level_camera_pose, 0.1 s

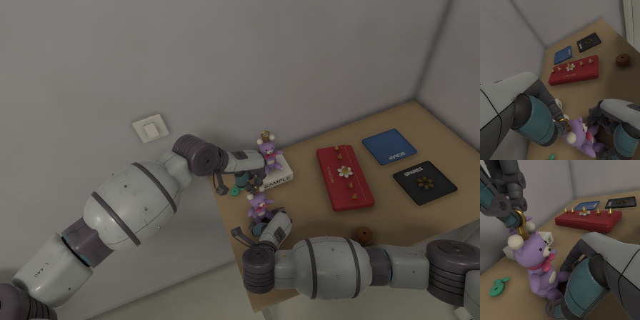R -60 853 452, -36 71 61, 86 -1 52, 38, tips 23 18 153, 21 99 154, 9 55 79. L -78 710 486, 0 100 0, -81 0 -58, 0, tips 24 -54 150, 27 -63 152, 9 -54 89. Base. Camera 872, -13 76 63, 99 16 0
R485713363464571561586499552038t500500500i500500500m500500500 L481677372500600500419500442000t500500500i500500500m500500500 B500500500

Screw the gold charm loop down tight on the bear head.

R485714363464571561586499552023t500522496i502479497 L481677372500600499404500470000t502477489i503523488m500500496
